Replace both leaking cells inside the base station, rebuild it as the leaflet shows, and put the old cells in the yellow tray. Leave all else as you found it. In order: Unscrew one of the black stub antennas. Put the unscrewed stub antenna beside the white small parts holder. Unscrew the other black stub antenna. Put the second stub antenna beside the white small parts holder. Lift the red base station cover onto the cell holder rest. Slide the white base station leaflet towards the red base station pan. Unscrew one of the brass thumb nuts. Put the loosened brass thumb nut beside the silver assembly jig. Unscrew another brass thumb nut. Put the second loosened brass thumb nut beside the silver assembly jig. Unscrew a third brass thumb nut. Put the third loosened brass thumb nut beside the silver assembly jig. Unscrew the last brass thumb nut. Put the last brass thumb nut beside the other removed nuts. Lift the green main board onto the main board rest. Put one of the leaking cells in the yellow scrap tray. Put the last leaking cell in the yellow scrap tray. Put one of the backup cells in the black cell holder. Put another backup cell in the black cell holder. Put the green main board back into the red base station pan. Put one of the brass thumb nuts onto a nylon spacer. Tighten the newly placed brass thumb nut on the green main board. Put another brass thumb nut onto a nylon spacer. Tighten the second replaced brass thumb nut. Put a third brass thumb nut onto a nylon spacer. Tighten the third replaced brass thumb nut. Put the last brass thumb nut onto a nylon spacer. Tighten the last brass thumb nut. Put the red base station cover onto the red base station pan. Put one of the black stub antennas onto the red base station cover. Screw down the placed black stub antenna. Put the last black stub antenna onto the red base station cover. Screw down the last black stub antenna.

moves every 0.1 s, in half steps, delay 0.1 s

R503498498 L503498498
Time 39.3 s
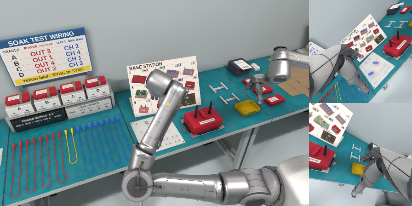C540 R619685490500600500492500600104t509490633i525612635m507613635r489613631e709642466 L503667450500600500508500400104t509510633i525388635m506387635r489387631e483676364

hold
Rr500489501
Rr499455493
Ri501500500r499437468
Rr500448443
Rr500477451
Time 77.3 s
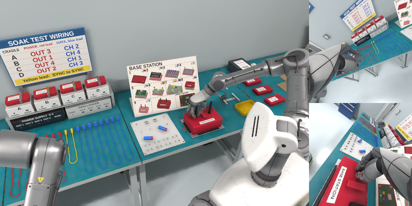C540 R553724497500600501402500479005t517539634i526560636m506561635r489546560e647632473 L413647360500600500554500416000t527415603i530386634m506456570r489459563e435656274

R502498499500410500500t501516495
R502498499497390500500t501516495e427564534
R500500497497384500500t501516495
R500498497499384498500t501516495e396540525
R500498497500386497500t501516494
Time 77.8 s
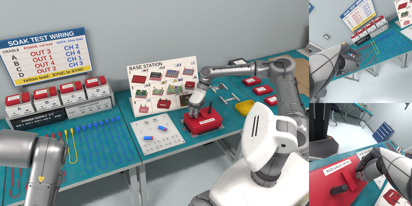C540 R552724497499600500453500412005t517539635i526560636m506560635r489546560e631647481 L413647360500600500554500416000t527415603i530386634m506456570r489459563e435656274

R500500497500386497500t501516494e392518510
R502500496500384497500t501516494e397506504
R502498496500384497500t500516494
R503498498502388496500t500516494e430506498
R503498498502406496500t500516494m501496497
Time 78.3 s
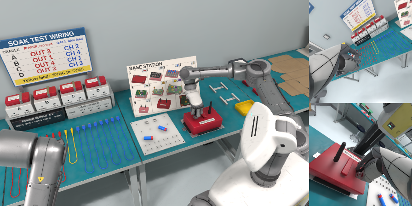C540 R552724497498600499551500414005t517539634i526560635m506560635r489546560e610649482 L412647360500600500554500416000t527415603i530386634m506456570r489459563e435656274

R503498498500430497500t500516494
R503498498500460497500t500516495
R504498499502484499500t500516495m500494498
Rt500516495
Rt500514495i498493497m499495498
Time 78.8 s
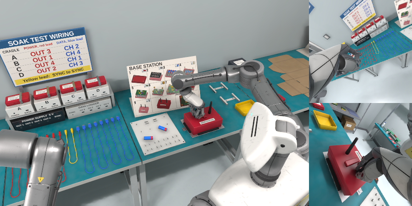C540 R552724497500600499583500444005t517539634i526560635m507561635r489546560e607649482 L413647360500600500554500416000t527415603i530386634m506456570r489459563e435656274

Rt500511496i498494498m500496498
Rt500511496
Rt500506498i499497499m500498499
Rt500501500i500499500m500499500
R503498500500504500500t500500501i501500500m500501500
R503498500500512500500t500499500i500501500e496496498
R504500499500534500500m500501500
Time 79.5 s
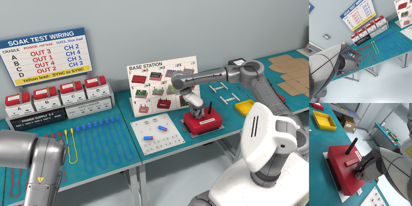C540 R552724497500600500580500441009t516537635i526561636m507562635r489546560e607649482 L413647360500600500554500416000t527415603i530386634m506456570r489459563e435656274

R504500499500570500500i500502500m500501500
R503500500500600500500t499496500i500505500m500505500e532504503
R503498500500612500500t499496499i500505499
R503498500500614503500t500497500e567492501
R503498498500614503500t500500499i500502500r500498505
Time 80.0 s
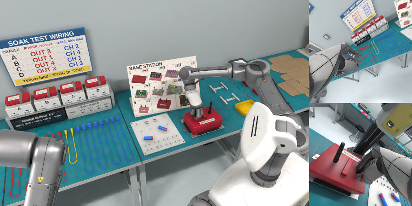C540 R552724497501600500511500401018t516532634i526567635m507567635r489546560e618648482 L413647360500600500554500416000t527415603i530386634m506456570r489459563e435656274

R503496498500614503500t500501500r500499506e588480493
R504496499500614503500r500499506
R503496500500614503500r500499506e594466478
R504498499500614503500
R503498498501606504500e570448469
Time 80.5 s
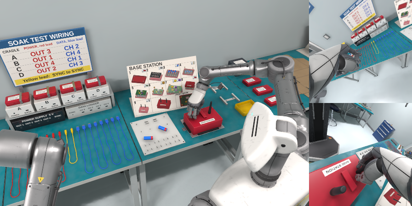C540 R552724497502600500421502439018t516533634i526568635m507568635r489544570e640640478 L413647360500600500554500416000t527415603i530386634m506456570r489459563e435656274

R503498498501594504500r500500501
R502496499502582503500r500500501
R500496497502566503500e490424477
R499496496502546503500
R500496497501532502500e466440486
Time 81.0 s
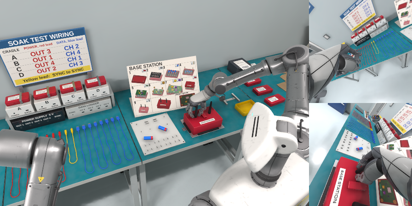C540 R552724497501600500400501498018t516533634i526568635m507568635r489544571e645627472 L413647360500600500554500416000t527415603i530386634m506456570r489459563e435656274

R503498500501526502500e480468490
R503500498501524502500e505498496
R502500493498524501500
R504500495498524501500
R504498499501526502500
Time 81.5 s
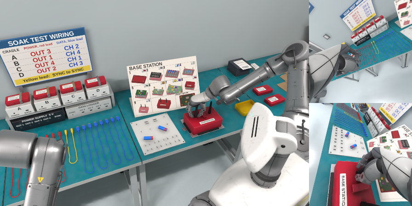C540 R552724497501600500403501524018t516533634i526568635m507568635r489544571e647624470 L413647360500600500554500416000t527415603i530386634m506456570r489459563e435656274

R503498500501526502500
R502500499501546502500
R502500499500580500500
R503498500501604502500
R500498500501612502500
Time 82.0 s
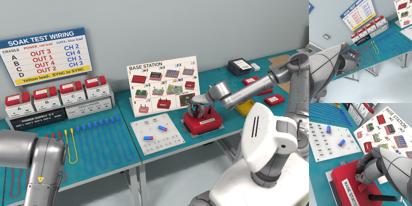C540 R553724497501600499424501565018t516533634i526568635m507568635r489544571e653635472 L413647360500600500554500416000t527415603i530386634m506456570r489459563e435656274

R499500498501612502500e418512531
R499500498502612499500
R500498497503594498500
R502498496502566496500t500501500e425498515
R503498498500536497500
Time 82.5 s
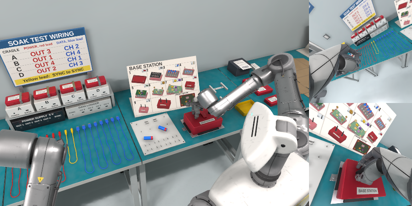C540 R552724497499600500510500600018t516533634i526568635m507568635r489544571e633639479 L412647360500600500554500416000t527415603i530386634m506456570r489459563e435656274

R503498498
hold
R503500498500500497500
R502500499
hold
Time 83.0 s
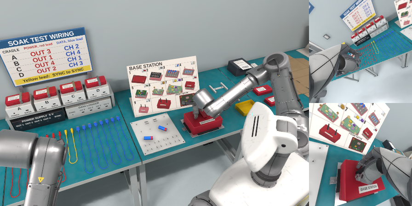C540 R552723497500600500516499599018t516534634i526568635m507568635r489544571e630638479 L413647360500600500554500416000t527415603i530386634m506456570r489459563e435656274

Rt501503500i500496500m500497500
Rt501504500i500495500m500495500
Rt500502500i500495500
Rt500499500i500494500m500495500
R503500500498498501500i500494500m500495500
